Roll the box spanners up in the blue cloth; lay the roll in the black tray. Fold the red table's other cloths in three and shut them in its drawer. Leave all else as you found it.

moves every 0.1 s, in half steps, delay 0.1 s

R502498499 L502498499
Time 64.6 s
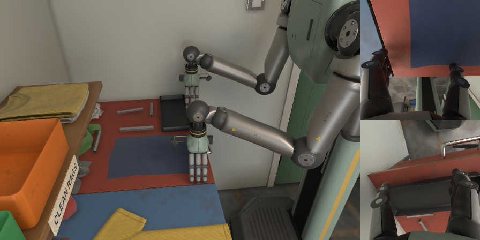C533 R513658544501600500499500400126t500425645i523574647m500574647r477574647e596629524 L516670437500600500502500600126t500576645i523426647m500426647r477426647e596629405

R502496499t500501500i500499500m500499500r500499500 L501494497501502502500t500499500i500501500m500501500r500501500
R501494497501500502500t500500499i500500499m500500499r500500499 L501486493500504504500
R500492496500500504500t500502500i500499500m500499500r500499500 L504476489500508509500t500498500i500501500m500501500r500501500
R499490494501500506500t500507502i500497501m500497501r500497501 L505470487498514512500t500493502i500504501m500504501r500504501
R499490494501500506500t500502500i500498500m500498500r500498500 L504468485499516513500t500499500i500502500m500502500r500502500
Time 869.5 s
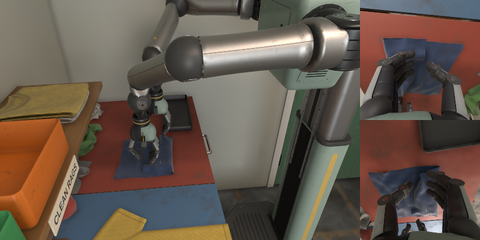C533 R475658484500600500600500499027t500477645i523522646m500522646r477522646e501545540 L468659439500600500400500492023t500521645i523480647m500480647r477480647e507548389

R483494499500528500500 L489490491501476504500
R480498498500528500500 L485496494503472503500
R480498498500528500500 L485498494503472503500
R480498498500528500500 L485500492501474504500
R479498499500530500500 L485500492501474504500
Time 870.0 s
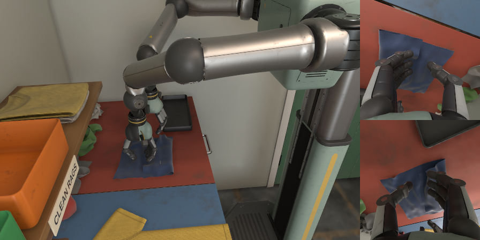C533 R470657484500600500596500474030t500475645i523523646m500523647r477523646e500546540 L464657437497600501405498469029t500524645i523477647m500477647r477477647e507548386

R479500499500530500500 L485498492501472504500
R480500498500528500500 L485500492501472504500
R480500498501528502500 L485500492501472504500
R479500499501528502500 L485500492502474506500
R480500498500528500500 L483498493502474506500
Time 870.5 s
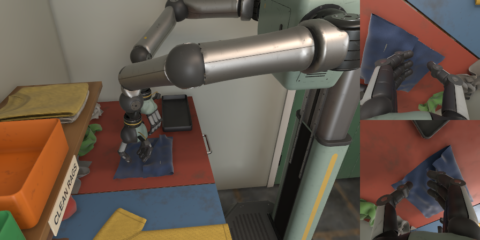C533 R463658483500600500586500449030t500475645i523523646m500523647r477523646e500549537 L459658435494600501416495446029t500524645i523477647m500477647r477477647e508551386

R480500498500530500500 L485500494501472504500
R480500498500530500500 L485500494501472504500
R480500498500528500500 L485502494501472504500
R480502496500528500500 L486502496503474503500
R482504496502528499500e498508473 L487504498503474503500
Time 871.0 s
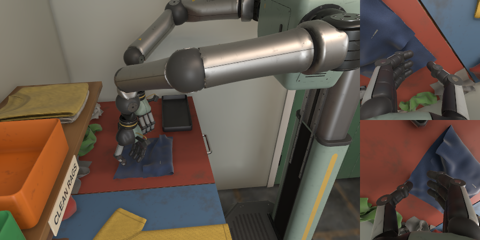C533 R457658483500600500567499425030t500475645i523523646m500523647r477523646e499552533 L453659434490600500435494424029t500524645i523477647m500477647r477477647e508554387

R484506495502528499500e497510472 L489504497503472501500
R483504493501530502500e496512474 L489506497504472501500
R484506495501530502500 L489506499504474501500
R482504496500528500500 L489506499503474501500
R482504496500528500500 L489506499503472501500
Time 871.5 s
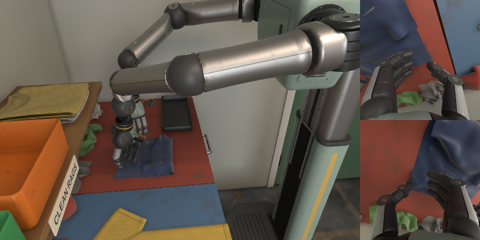C533 R452660481500600500546500411030t500475645i523523646m500523647r477523646e499554529 L450660433489599501454496411029t500524645i523477647m500477647r477477647e508557388

R484506495500528500500 L491508497503472501500
R483506493501528502500 L489506497504474501500
R483504493501528502500 L489506499504474501500
R484504495500530500500 L491506499503472501500
R484506495500528500500 L491506499503474501500
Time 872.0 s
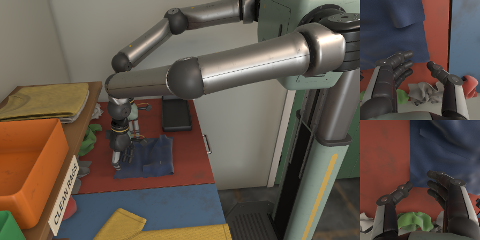C533 R446662480500600500520500402030t500475645i523523646m500523647r477523646e498558523 L446663433489599501479498402029t500524645i523477647m500477647r477477647e508561392

R484504497500526500500 L491504499503476501500
R488502496500522500500 L494504500503478501500
R492502496501516502500 L496502499503484501500
R497502497501510502500 L497500499503490501500
hold
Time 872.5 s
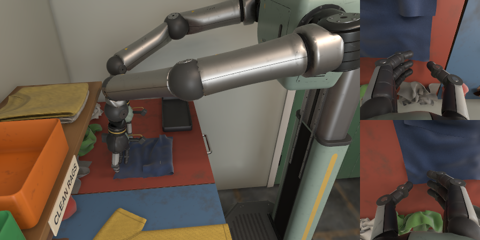C533 R442664479500600500500500400030t500475645i523523646m500523647r477523646e499561516 L443664433488599500498500400029t500524645i523477647m500477647r477477647e509563396

hold
hold
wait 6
R503502501498500501500 L504502501
R501506502 L503506503499500498500
R498508501497498499500 L502510506501500496500
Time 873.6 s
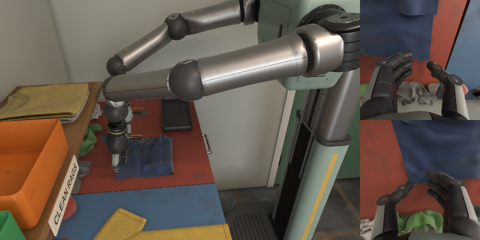C533 R442664479500600500499500400030t500475645i523523646m500523647r477523646e499561516 L443665433488599501499501400029t500524645i523477647m500477647r477477647e509564396

R496510501496498499500 L502512506
R498514501496498501500 L504514505501500497500
R496516501496498501500 L501518504503500495500
R496516499 L501518504
R492518502497498499500 L498522501501500496500
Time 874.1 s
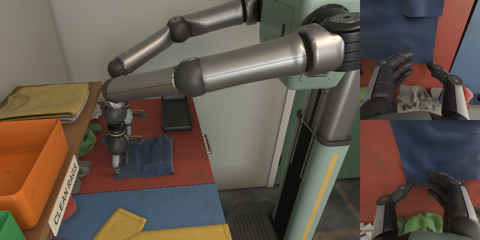C533 R441667479499600496501496400030t500475645i523523646m500523647r477523646e499564514 L443668435492600502499502400029t500524645i523477647m500477647r477477647e510566405

R494516500 L498520501
R494514500 L498518501
R494510502 L496510501500500500500
R498500501 L496502499
hold
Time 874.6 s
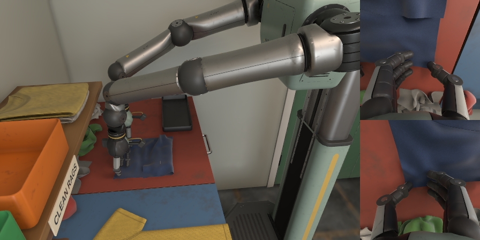C533 R441670479500600496502496400030t500475645i523523646m500523647r477523646e500567510 L443671435493600503499502400029t500524645i523477647m500477647r477477647e511569412

hold
hold
hold
L503506501
L511506501
L515504501
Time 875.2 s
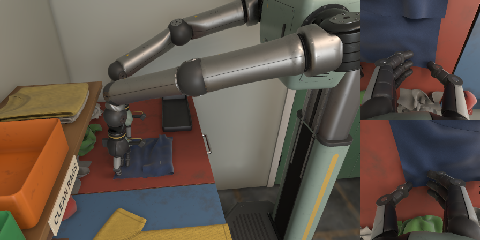C533 R440670479500600495502495400030t500475645i523523646m500523647r477523646e500566512 L444671436493600503499502400029t500524645i523477647m500477647r477477647e510569407

L513496500
R502496499 L502498499
R504498499 L499500498
L499502498
R502504499 L501504497
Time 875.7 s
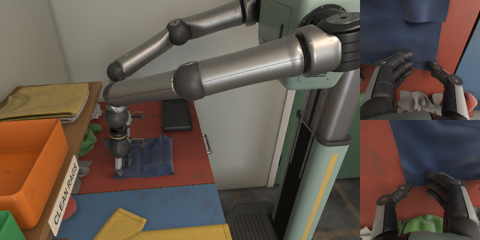C533 R440670479500600495502495400030t500475645i523523646m500523647r477523646e500566512 L445672436493600502499502400029t500524645i523477647m500477647r477477647e510569405

R502502499 L503506497
L502506499
R503500501t500501500 L502506499t500499500i500502500m500501500r500502500
R502504499m500499500
Rt500508498i500496499m500496499r500496499 L503506497
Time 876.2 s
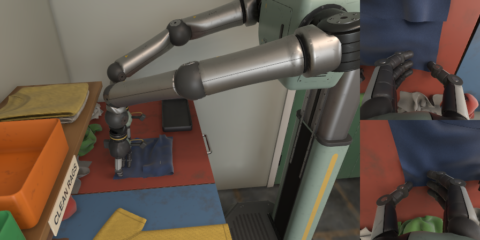C533 R440671479500600495502495400030t500476645i523523646m500523647r477523646e500566512 L444672436493600503499503400029t500524645i523478646m500478647r477478647e510569407

Rt500514495i500493498m500493498r500493498 Lt500498500m500501500
R503502501t500516494i500491498m500492498r500492498 Lt500498499
Rt500511497r500494499
R501502502t500503500i500497500m500497500r500497500 L503504497
R500502500t500498502i500500501r500499501 L503504497
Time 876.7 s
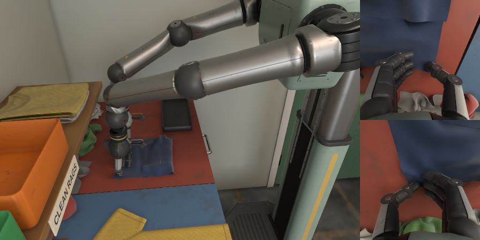C533 R440671479500600495502495400007t500490640i523515645m500515645r477515645e500567511 L444672436493600503499503400026t500522645i523479646m500479647r477479647e510569407

R502502499t500496503m500500501r500501501 L503506497t500501501
Rt500495503
R502502499m500501501 Li500501501
Rt500496502i500501501r500501501 Lt500501500
Rt500496502 Lt500499500m500501500r500501500
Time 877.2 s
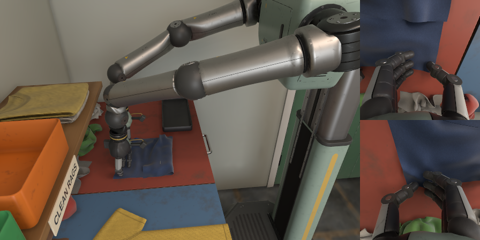C533 R440672479500600495502495400009t500488642i523515646m500515646r477516645e500567511 L445672436493600503499503400026t500522645i523479646m500479647r477479647e510569407

R503504501t500495502m500501501
Rt500494502i500502500m500502501r500501500 Lt500494498i500502499m500503499r500503499
Rt500492502i500503500m500504500r500502500 L501504497t500490497i500504499m500505498r500505498
Rt500492502m500504500 Li500504499m500505498r500505498
R504504501t500491502m500504500r500502500 Lt500494498m500503499r500503499
Rt500491503m500502501 L503504497t500499500m500501500r500501500
R503504503t500490503 L503506497t500502501i500500501m500500501r500500501
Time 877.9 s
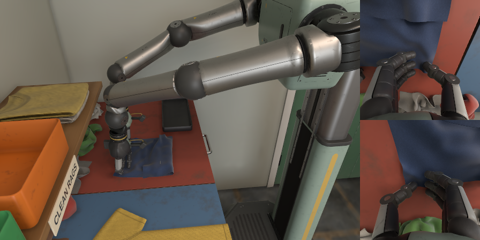C533 R440671478500600495502495400016t500484643i523518646m500519646r477518646e500567510 L444673436493600503499503400012t500513642i523483645m500484645r477484645e511569407

Rt500490503 Lt500503502m500499501r500499501
R503504503
Rt500493503m500499500
R503504503t500499501 Li500500501
Rt500507498i500497499m500495498r500496499
Rt500513495i500493498m500492497r500493498 L503504497
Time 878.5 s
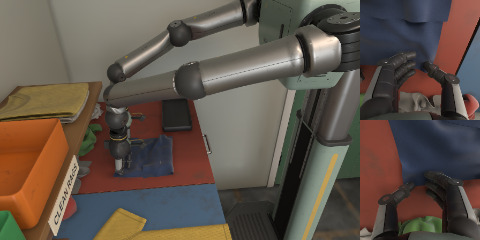C533 R440671479500600496502496400021t500481644i523518646m500519647r477519646e500567511 L445673436493600503499503400014t500515644i523483645m500483646r477484646e511569407

Rt500515494i500492498m500491497r500491498
R504500499i500493498m500493498r500493498 Lt500497499i500502501m500502500r500502500
R502500499t500507498i500495499m500495499r500495499 Lt500492497i500504500m500505499r500505499
Rt500490505i500504502m500505502r500504502 Lt500488495i500506499m500507498r500507498
R502498499t500488506m500506503 L502498499500500500500t500490496i500506499r500506498
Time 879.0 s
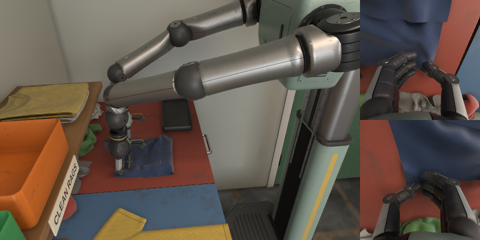C533 R440672479500600496502496400000t500495639i523510644m500510644r477510644e500567511 L445673436493600503499503400011t500513643i523485645m500485646r477485646e511569407

Li500505499m500505499r500505499
Rt500493503 Lt500496499
Rt500494502 Li500503500m500504499r500503500
Rt500494502 Lt500496499m500505499
Rt500494502 Lt500498500m500504499
Rt500494502 Lt500500501i500500501m500504500r500500501
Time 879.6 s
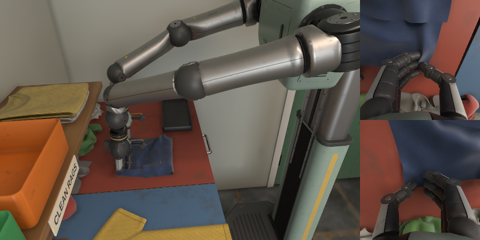C533 R440671478500600496502496400014t500484644i523515646m500516647r477515646e500567511 L445673436494600503499503400000t500505641i523492645m500489646r477493645e511569407

Lt500501501i500499501m500503500r500498501
Lt500502502i500498501m500502500
Rt500495502 Lt500503502r500498501
Lt500503502m500501500
L502498499499500504500t500504502i500498501m500500501r500498501
Rt500495502 L504496499500500506500t500505502r500498501
L508496497501500508500i500499501
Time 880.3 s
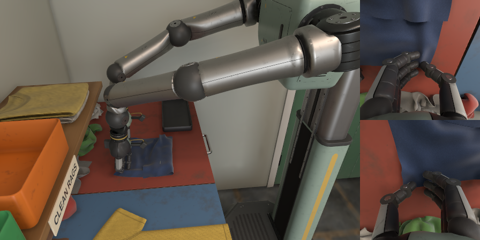C533 R440671478500600496502496400015t500483645i523515646m500516647r477515646e500567511 L445672436492600503499503400002t500509644i523490645m500489646r477491646e510569405

L508494499499500511500t500499501i500501501m500503500r500502501
L508492499499500511500t500496501i500503501m500506500r500504501
L506492500501500508500i500504500r500505500
L504494501500500506500t500495500i500505500m500506500r500506500
Rt500496502 L504496501t500494500i500505500m500506500r500506500
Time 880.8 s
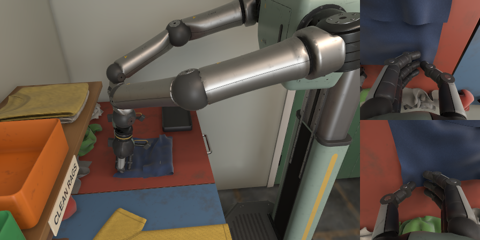C533 R439671478500600496502496400015t500482645i523515646m500516647r477515646e500566511 L446671436484599503498502400000t500509645i523493647m500493647r477493647e510568393

L504496501501500502500t500494499i500505500m500507499r500506499
Lt500495498i500502499m500505498r500503499
Lt500488494i500505497m500510495r500506497
Lt500482491i500507497m500514494r500508497
Lt500481490i500508497m500515493r500508496
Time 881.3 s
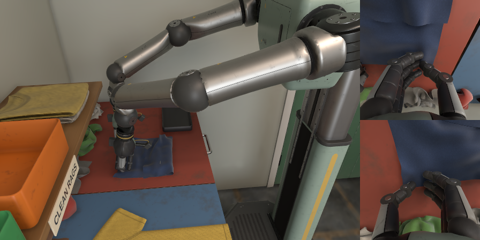C533 R439671478500600496502496400015t500482645i523515646m500516647r477515646e500566511 L446671436482598503499503400000t500505645i523500645m500493649r477502645e510568391

Li500505498
hold
Lr500501500
hold
Rt500497501
L500500500t500503501i500491504m500505498r500489504
Lt500504501m500504498
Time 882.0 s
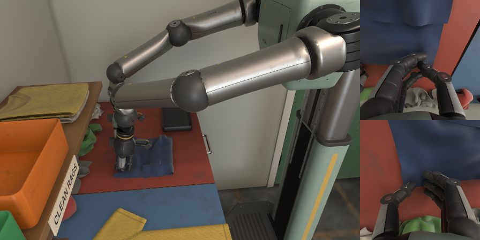C533 R440671478500600496502496400015t500482645i523515646m500516647r477515646e500566511 L446671436482598503498503400000t500503644i523504643m500491649r477506643e510568391

Lt500492495i500498501m500513495r500498501
Lt500483490i500506497m500516493r500506497
Lt500482490m500516493r500509496
hold
Lt500485492m500517493r500502499
